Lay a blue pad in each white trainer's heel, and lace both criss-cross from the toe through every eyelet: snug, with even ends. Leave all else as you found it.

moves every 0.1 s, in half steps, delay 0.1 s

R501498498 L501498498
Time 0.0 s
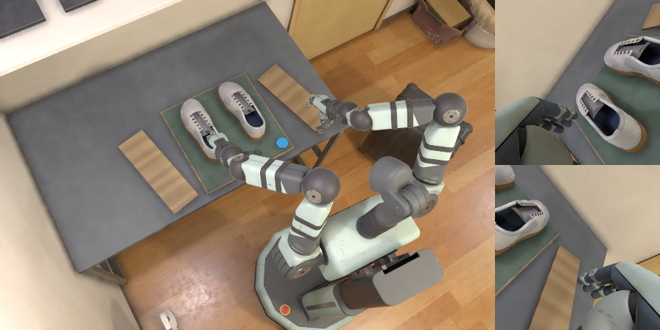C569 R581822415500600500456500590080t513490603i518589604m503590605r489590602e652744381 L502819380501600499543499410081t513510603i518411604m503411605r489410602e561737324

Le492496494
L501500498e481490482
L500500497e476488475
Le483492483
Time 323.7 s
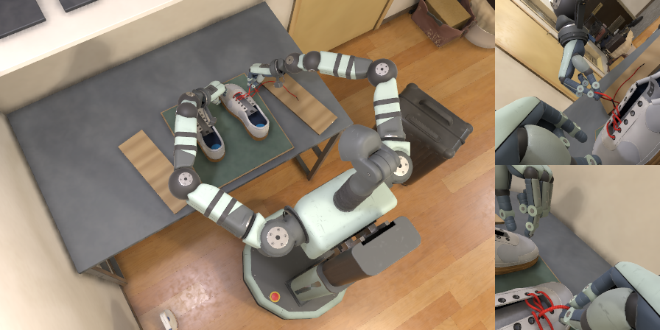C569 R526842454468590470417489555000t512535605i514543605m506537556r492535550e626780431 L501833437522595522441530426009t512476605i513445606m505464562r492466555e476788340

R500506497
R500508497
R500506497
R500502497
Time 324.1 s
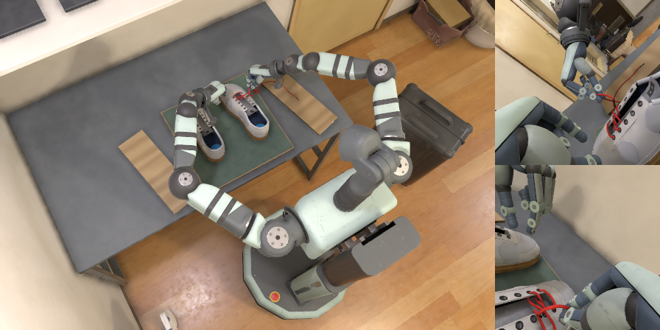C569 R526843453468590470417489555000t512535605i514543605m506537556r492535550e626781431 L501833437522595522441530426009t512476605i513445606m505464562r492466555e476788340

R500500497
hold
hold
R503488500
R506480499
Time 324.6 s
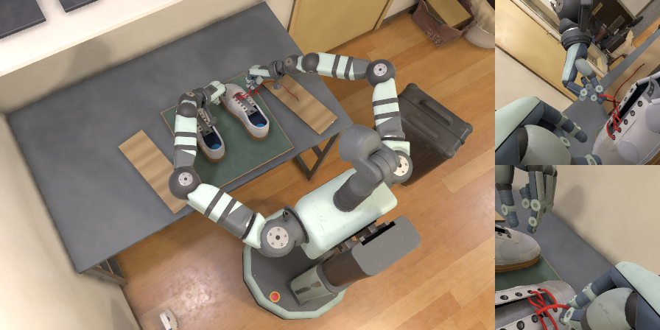C569 R526844453468590470417489555000t512535605i514543605m506537556r492535550e626781431 L501833437522595522441530426009t512476605i513445606m505464562r492466555e476788340

R507474501
R506478499
R503484500
hold
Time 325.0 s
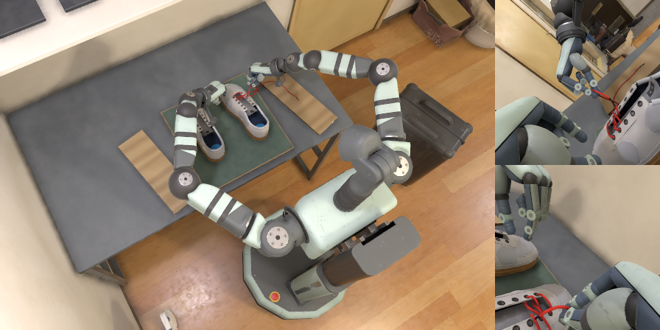C569 R526840454468590470417488555000t512535605i514543605m506537556r492535550e627779431 L501833437522595522441530426009t512476605i513445606m505464562r492466555e476788340

hold
hold
hold
hold
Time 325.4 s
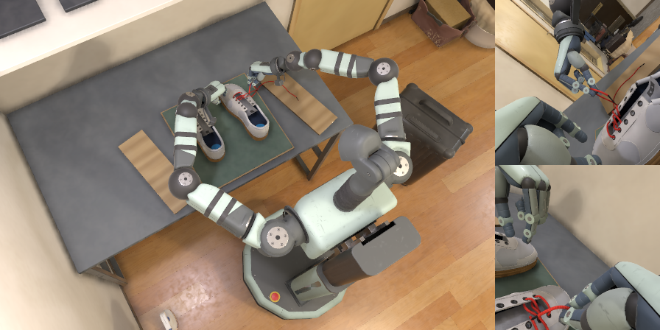C569 R526839454468590470417489555000t512535605i514543605m506537556r492535550e627778431 L501833437522595522441530426009t512476605i513445606m505464562r492466555e476788340

hold
hold
hold
hold
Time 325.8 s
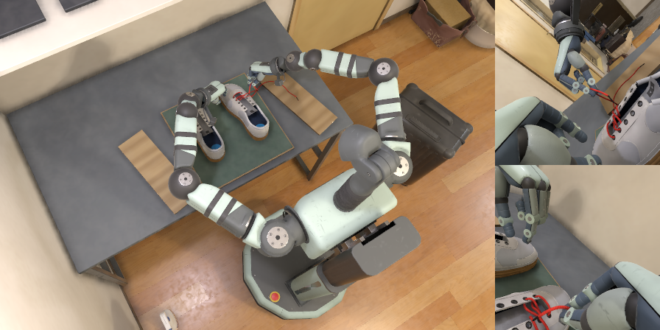C569 R526839454468590470417489555000t512535605i514543605m506537556r492535550e627778431 L501833437522595522441530426009t512476605i513445606m505464562r492466555e476788340

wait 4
R502500501497496500500
R500502503493490502500
R499506504488482505500
R498508509482476506500
R497508510479474506500
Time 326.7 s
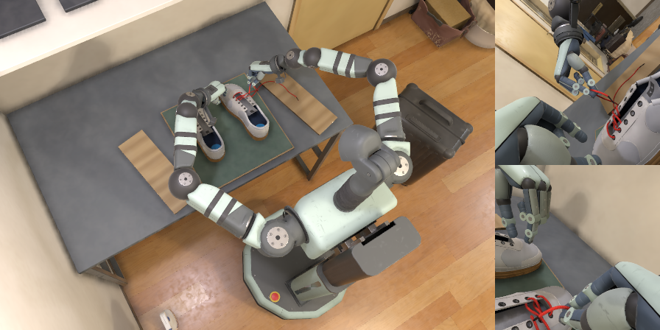C569 R526840454469588463414490549000t512535605i514543605m506537556r492535550e625780431 L501833437522595522441530426009t512476605i513445606m505464562r492466555e476788340

R498508509482474506500
R499506504485478506500
R500502503491486505500
R500500500496494502500
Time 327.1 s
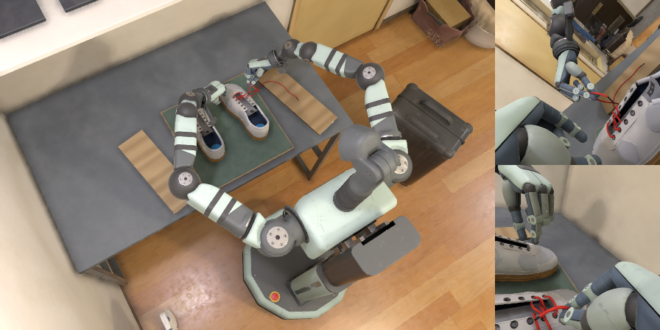C569 R526841456473581447407492535000t512535605i514543605m506537556r492535550e619787432 L501833437522595521441530426009t512476605i513445606m505464562r492466555e476788340

hold
R503498497500500500500
hold
hold
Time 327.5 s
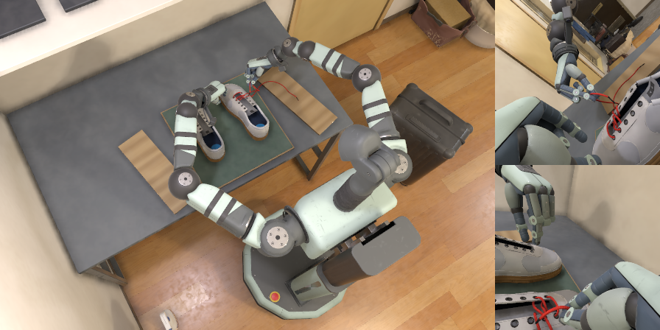C569 R526842456474579445406491532000t512535605i514543605m506537556r492535550e617789431 L501833437522595522441530426009t512476605i513445606m505464562r492466555e476788340

hold
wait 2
R499500494
R498502493
R496504492
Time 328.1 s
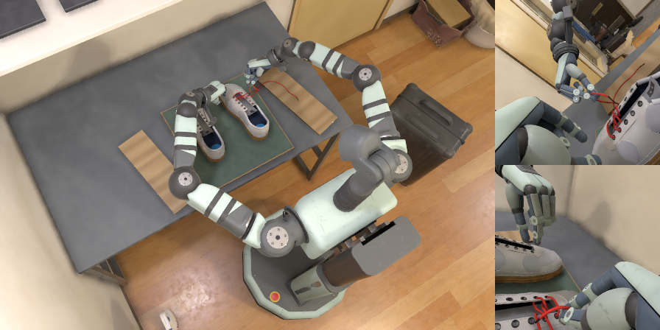C569 R525842456474579445406491532000t512535605i514543605m506537556r492535550e617789431 L501833437522595522441530426009t512476605i513445606m505464562r492466555e476788340

R496504492
R498502493
R499502494
R501502496
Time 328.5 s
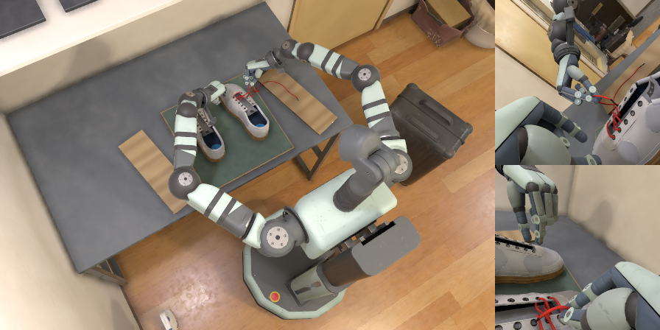C569 R525843455474579445406491532000t512535605i514543605m506537556r492535550e617789431 L501833437522595522441530426009t512476605i513445606m505464562r492466555e476788340

R501504496
R501504496
R498506496
R498506496
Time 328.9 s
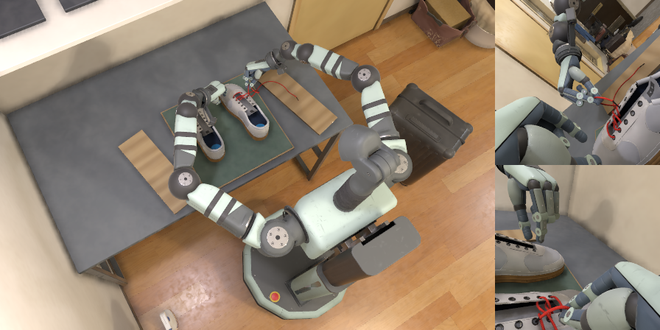C569 R524844455474579445406491532000t512535605i514543605m506537556r492535550e617789431 L501833437522595522441530426009t512476605i513445606m505464562r492466555e476788340

R498506496
hold
R503500497
hold
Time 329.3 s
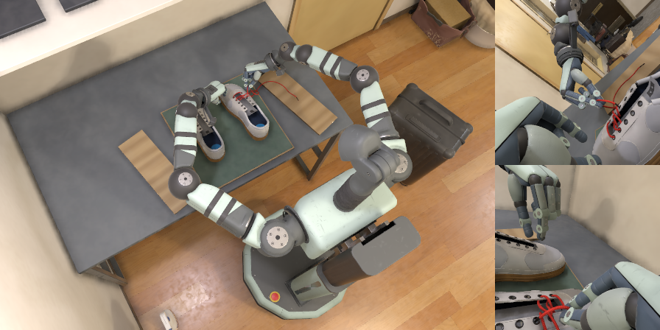C569 R524845454474579445406491532000t512535605i514543605m506537556r492535550e616790431 L501833437522595522441530426009t512476605i513445606m505464562r492466555e476788340

hold
R501498498
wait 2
R503498497504500501500
R504500498512502502500
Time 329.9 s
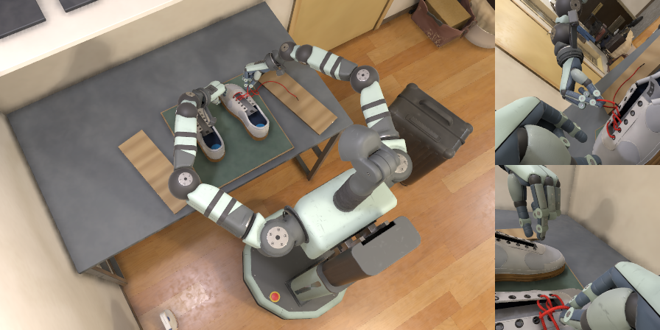C569 R524845454474579445406491532000t512535605i514543605m506537556r492535550e616790431 L501833437522595522441530426009t512476605i513445606m505464562r492466555e476788340

R507500498520504504500
R505502497526504506500
R507504498533504507500
R507506498536506507500e529492503
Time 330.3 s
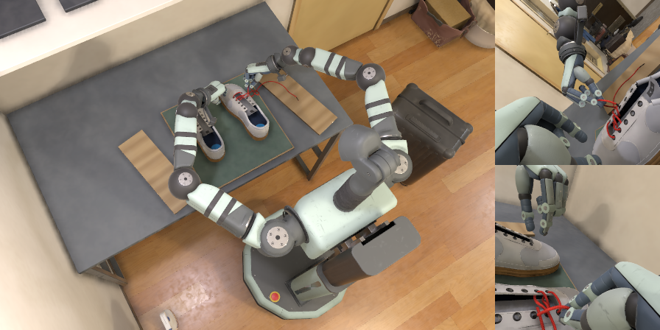C569 R524846455470586458407483532000t512535605i514543605m506537556r492535550e620788432 L501833437522595522441530426009t512476605i513445606m505464562r492466555e476788340

R507504498536506507500
R507506495533506507500
R505506494529504506500
R504504493522502505500
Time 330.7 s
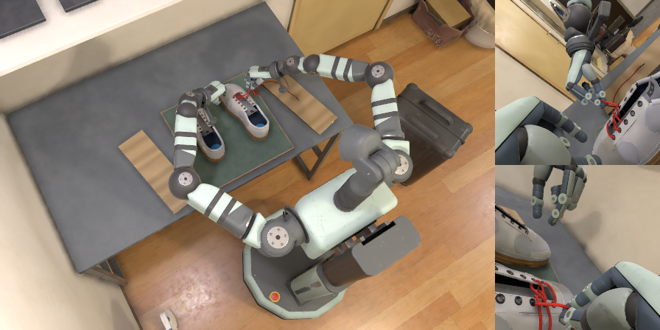C569 R525847455465592482409471531000t512535605i514543605m506537556r492535550e626785432 L501833437522595522441530426009t512476605i513445606m505464562r492466555e476787340

R500504490513502503500
R499504486
R497502485
R497502485
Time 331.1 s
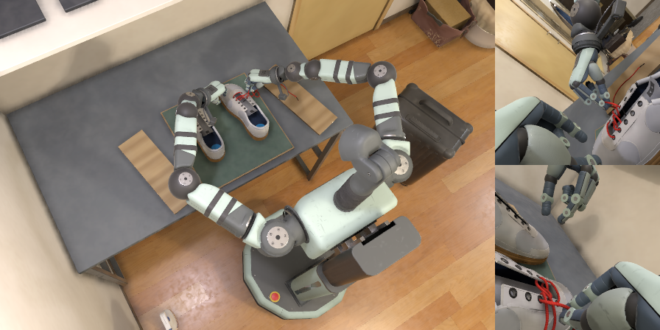C569 R525848453463592490410467529000t512535605i514543605m506537556r492535550e628785432 L501833437522595521441530426009t512476605i513445606m505464562r492466555e476788340

hold
hold
hold
R501498498502494501500
R498498499503490503500
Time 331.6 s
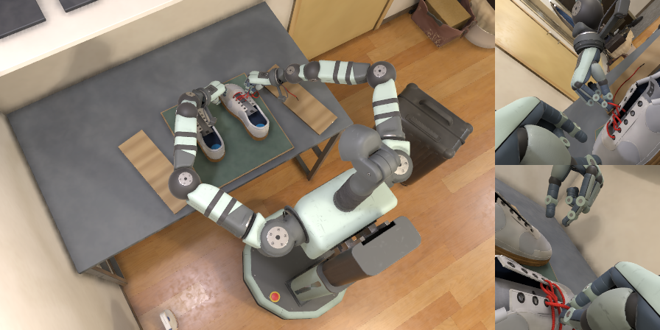C569 R525849452463592490410467529000t512535605i514543605m506537556r492535550e628785432 L501833437522595522441530426009t512476605i513445606m505464562r492466555e476787340

R497498500505482504500
R496500502505474504500
R495500503506468505500
R493500502506468505500
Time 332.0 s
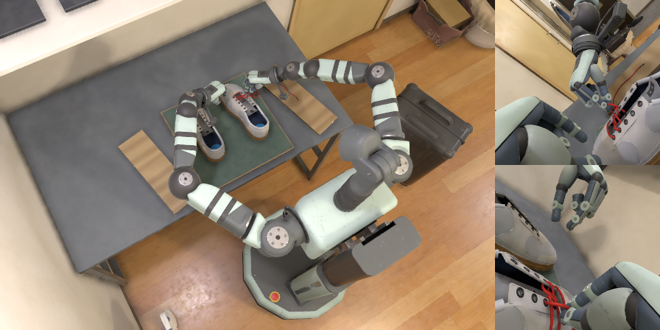C569 R524849452462592488408465517000t512535605i514543605m506537556r492535550e626786432 L501833437522595522441530426009t512476605i513445606m505464562r492466555e476787340

R493500502506470505500
R494498498505474504500
R498500493503482503500
R499500489503490503500
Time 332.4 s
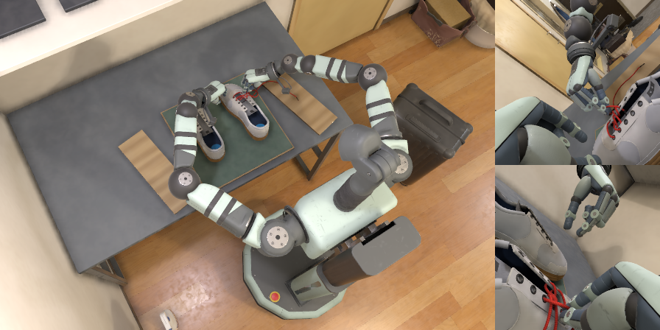C569 R522849453463591484408461496000t512535605i514543605m506537556r492535550e621789432 L501833437522595522441530426009t512476605i513445606m505464562r492466555e476787340

R502500491
hold
hold
hold
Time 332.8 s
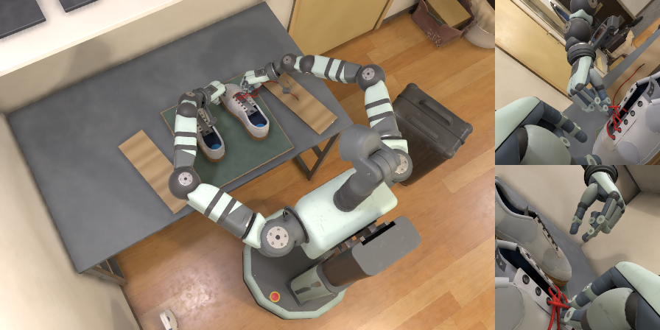C569 R522849452462591483409461491000t512536605i514543605m506537556r492535550e621789432 L501833437522595522441530426009t512476605i513445606m505464562r492466555e476787340

Rt501506498i501494498
Rt501500499i500500499m500499503r500500502
Rt501493500i499507500m500500505r500499505
Rt501491500i499509500m500500505
Rt501491500m500500504r500499504
Rt501492500
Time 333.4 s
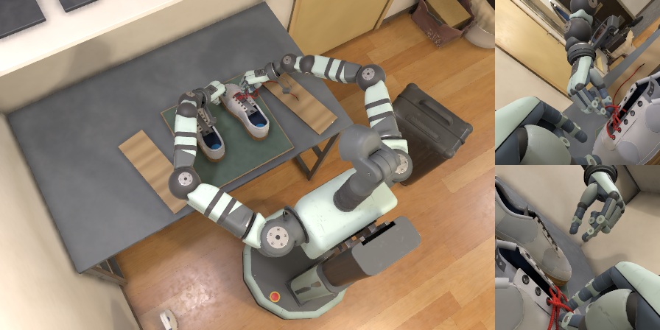C569 R522849452462591483409461491000t512532604i513548605m506537560r492534554e621789432 L501833437522595522441530426009t512476605i513445606m505464562r492466555e476787340

Rt501493500
hold
R503492497
R503482497
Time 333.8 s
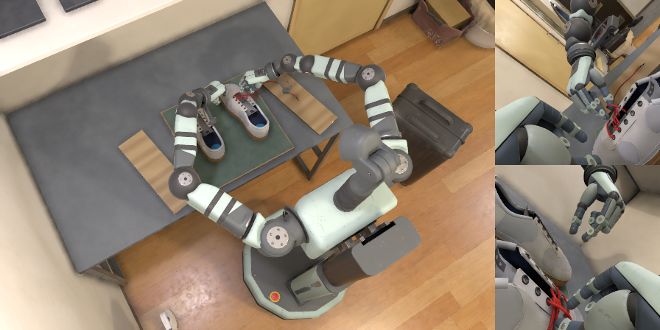C569 R522849452462591483409461491006t513525604i513552605m506537562r492533556e621789432 L501833437522595522441530426009t512476605i513445606m505464562r492466555e476787340

R501474496501504498500t500499501
R499472494501508496500t500502500
R499478492501518493500t500503500
R499484489503526490500e511476496
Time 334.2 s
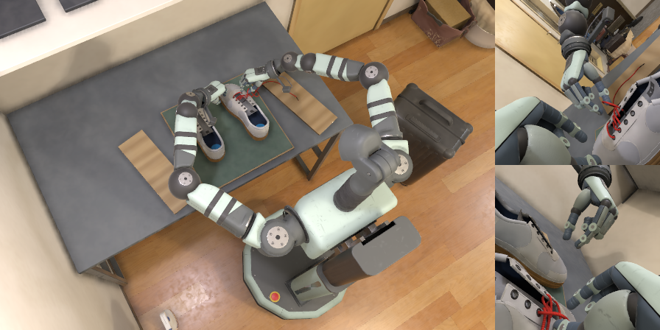C569 R522844451464592485407463495007t513524604i513552605m506537562r492533556e622786432 L501833437522595522441530426009t512476605i513445606m505464562r492466555e476787340

R500490487505532488500
R501492486504534485500t499501500
R501496486504536485500
R499496486504536485500
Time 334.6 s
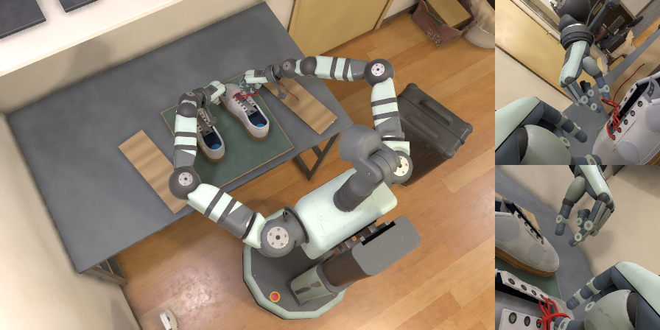C569 R522843449470595495406471516005t513526604i513552605m506537562r492533556e624780431 L501833437522595522441530426009t512476605i513445606m505464562r492466555e476788340

R499496486504534485500
R497496485504534485500
R499496486506534487500
R499496486506534487500
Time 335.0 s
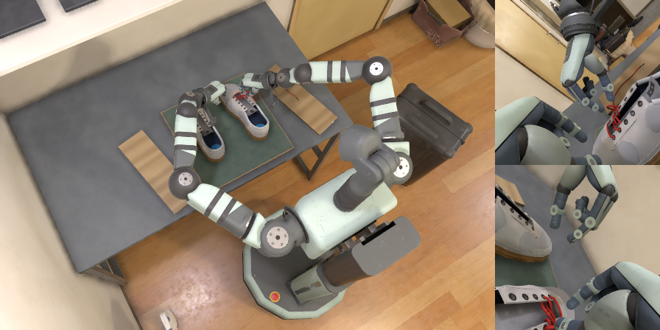C569 R522843447480598504410480539005t512526604i513552605m506537562r492533556e620773428 L501833437522595522441530426009t512476605i513445606m505464562r492466555e476788340

R499496486504536485500
R499498486504536485500
R497496487504536485500
R499496489503534487500
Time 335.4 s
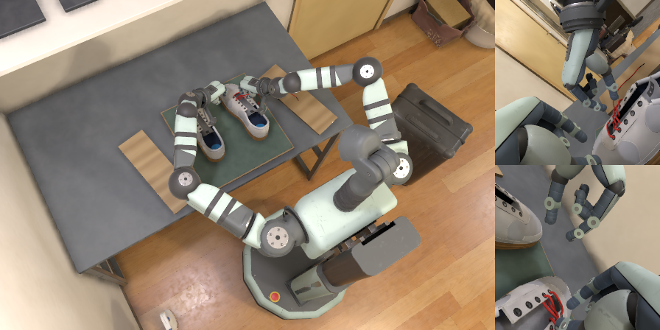C569 R521843444492599511421487560005t512526604i513552605m506537562r492533556e609767423 L501833437522595522441530426009t512476605i513445606m505464562r492466555e476788340

R499496489503534487500
R499498489505534488500e437504469
R499504489505528488500
R502510491504518493500
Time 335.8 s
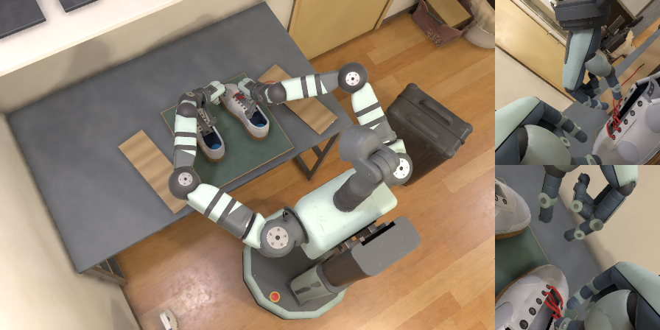C569 R521842443504599513436492577005t512526604i513552605m506537562r492533556e597765417 L501833437522595522441530426009t512476605i513445606m505464562r492466555e476788340

R504510495501508496500
hold
hold
hold
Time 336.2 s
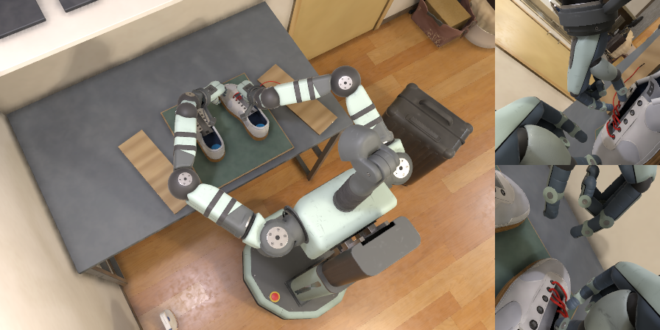C569 R521844442508599514441493580005t512526604i513552605m506537562r492533556e592766414 L501833437522595522441530426009t512476605i513445606m505464562r492466555e476787340

hold
R506498502499502504500
R509498505495504509500
R518496510489506517500
R524496515485510524500
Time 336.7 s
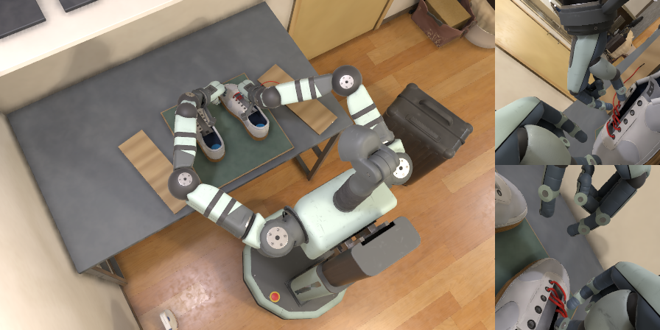C569 R522844442505599512442493581005t512526604i513552605m506537562r492533556e594766415 L501833437522595522441530426009t512476605i513445606m505464562r492466555e476787340

R530498517483512530500
R531502515482512532500
R533506517480512530500
R533510517481510529500
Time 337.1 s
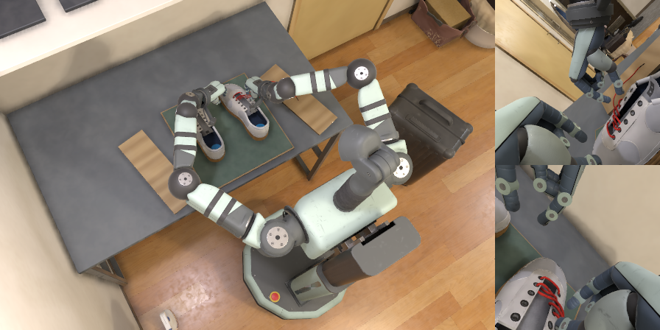C569 R526844445486599501450492586005t512526604i513552605m506537562r492533556e607768423 L501833437522595522441530426009t512476605i513445606m505464562r492466555e476787340

R536514517481510529500
R533514514484510528500
R525510510488508521500
R515506507491506514500
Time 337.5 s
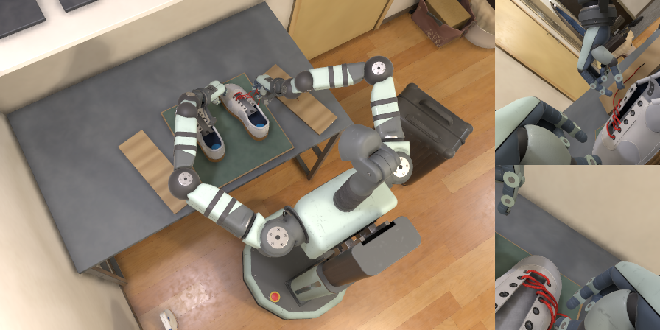C569 R532846448466593491458494591005t512526604i513552605m506537562r492533556e622774429 L501833437522595522441530426009t512476605i513445606m505464562r492466555e476787340

R506502502
hold
R501498498
hold
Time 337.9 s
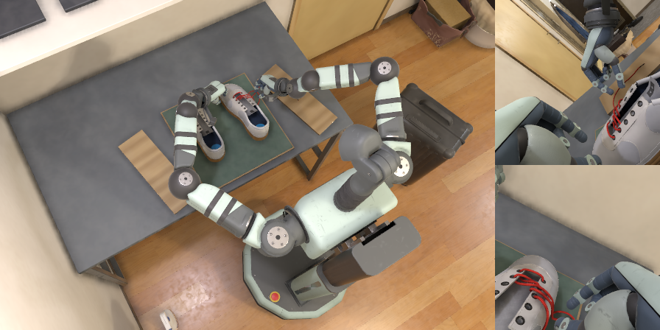C569 R534847449460591488461495592005t512526604i513552605m506537562r492533556e626776430 L501833437522595522441530426009t512476605i513445606m505464562r492466555e476787340

Ri500501500
Rt500496501i499506501
Rt500485502i499518502
Rt500473501i499529500
Rt500469498i500530497
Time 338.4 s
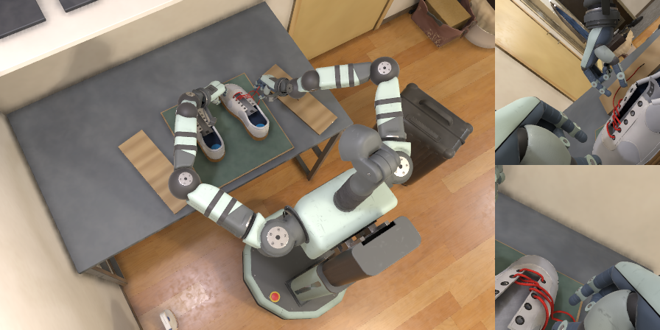C569 R534847449460591488461495592019t512518606i512563607m506537562r492533556e626776430 L501833437522595522441530426009t512476605i513445606m505464562r492466555e476787340

Rt500476497
hold
Ri501504499
hold
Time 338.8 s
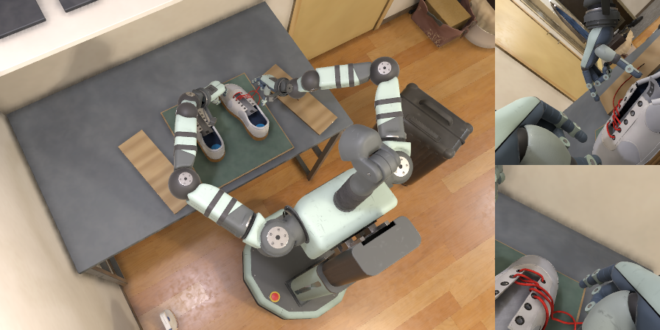C569 R534847449460591488461495592060t512490603i512588604m506537562r492533556e626776430 L501833437522595522441530426009t512476605i513445606m505464562r492466555e476787340

hold
R501500498499500502500t501501501i500493502
R501500498497500503500t500505501i499489498
R503500500495500506500t500508501i499487494
R503500500490500510500t500510497i500489489
R503504500487500513500t500510494i501491489
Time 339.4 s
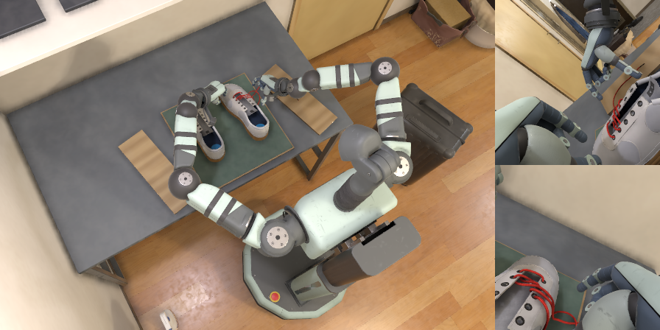C569 R534847449458590486461496592051t512493604i512577603m506537562r492533556e627777430 L501833437522595522441530426009t512476605i513445606m505464562r492466555e476787340

R502504501484502516500i501491493
R500504500483502514500t501502495i501490497e523530506
R500504500482502516500t501498492i501490499
R501506498483500517500t499500489i501490500
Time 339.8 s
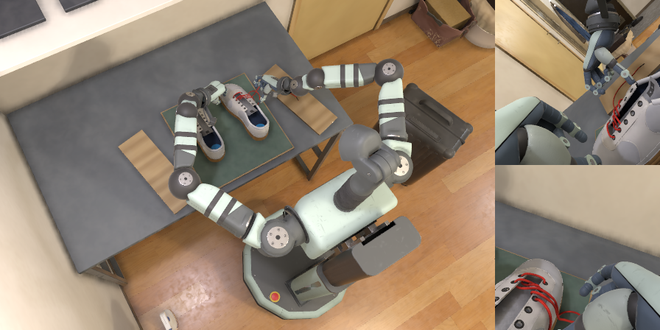C569 R533848450449583478462502592032t513506605i513565592m506537562r492533556e632781431 L501833437522595522441530426009t512476605i513445606m505464562r492466555e476788340

R500504500483500517500t500505491i501495500
R500504500486502514500t500509493i500495500
R498506499487502513500t501511496i500496500
R500506497490500510500t501511499
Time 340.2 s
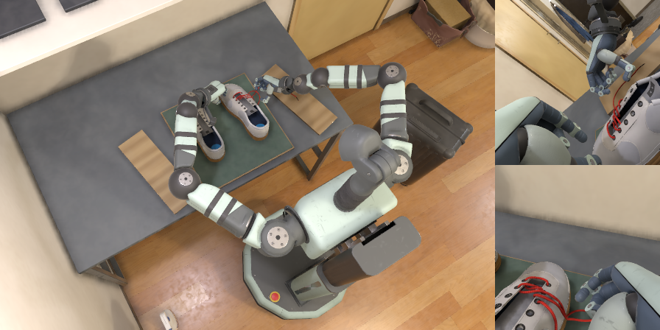C569 R533849450440574469462508592024t513510592i514556592m506537562r492533556e637786432 L501833437522595522441530426009t512476605i513445606m505464562r492466555e476788340

R498506496492500506500t501510500
R495504496t501509500
R495504496499500502500t500499499i501498499m500500499r500500499
R497504495t500497500i500500499m499500500r500501500
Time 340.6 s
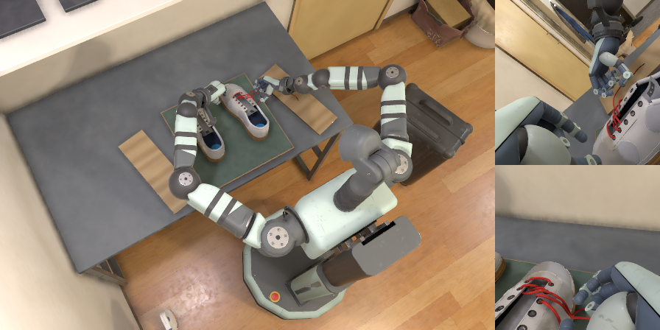C569 R532850449437569465462512592010t514522591i515553592m506537562r492533556e638789432 L501833437522595522441530426009t512476605i513445606m505464562r492466555e476788340

R497504495t500500499
R497504495t501503500i500501500m500500501
R495504496t501504500
Rt500501500i500499500r500499500
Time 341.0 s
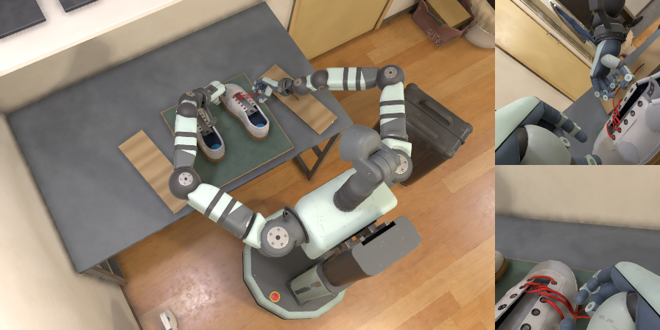C569 R531851449436569464462512592010t514522590i515553591m505536562r492534556e637790433 L501833437522595522441530426009t512476605i513445606m505464562r492466555e476788340

Rt500502499i500497499m500500498r500500498
Rt500502500i500500501m499500500r500499500
Rt500502500i500499500m500500499r500500499
Rt500501501i500501501m500500501r500500501
R499500494t500501500i500499500
